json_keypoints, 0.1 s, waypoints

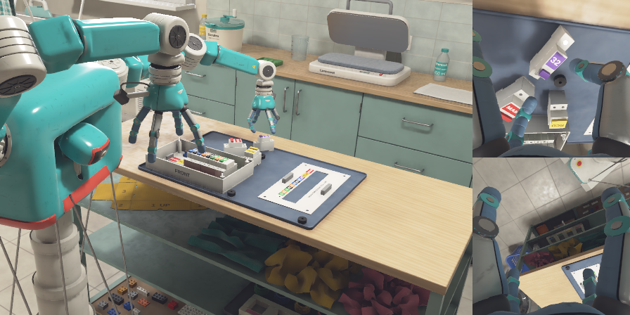R 392 -149 367, 0 0 -100, 0 100 0, 126, tips 0 -73 123, 72 0 123, 0 72 123, -72 0 123. L 422 703 96, 7 -11 -99, 83 55 -1, 56, tips 0 35 123, 93 0 111, 0 -35 123, -96 0 108. Base. Camera 751 -1025 756, -22 89 -40, 97 25 4
{"right": {"points": [392.0, -149.5, 486.9, 392.0, -222.5, 366.9, 391.9, -76.4, 366.9], "thumb": [0.0, -72.6, 123.2], "index": [72.4, 0.0, 123.3], "middle": [0.0, 72.4, 123.3], "ring": [-72.4, 0.0, 123.3]}, "left": {"points": [413.8, 716.4, 215.4, 453.5, 723.7, 96.1, 389.9, 681.4, 96.8], "thumb": [0.0, 35.0, 122.7], "index": [93.0, 0.0, 111.4], "middle": [0.0, -34.8, 123.2], "ring": [-96.1, 0.0, 108.4]}, "base": [0.0, 0.0, 0.000]}

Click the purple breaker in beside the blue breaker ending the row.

{"right": {"points": [391.5, -149.7, 487.0, 391.5, -222.7, 367.0, 391.4, -76.6, 367.0]}, "left": {"points": [417.0, 723.6, 216.2, 457.9, 733.7, 97.5, 396.7, 687.2, 97.3], "thumb": [0.0, 34.3, 122.9], "index": [94.7, 0.0, 109.6], "middle": [0.0, -35.1, 123.2], "ring": [-95.5, 0.0, 109.1]}, "base": [-0.7, 0.0, 0.000]}
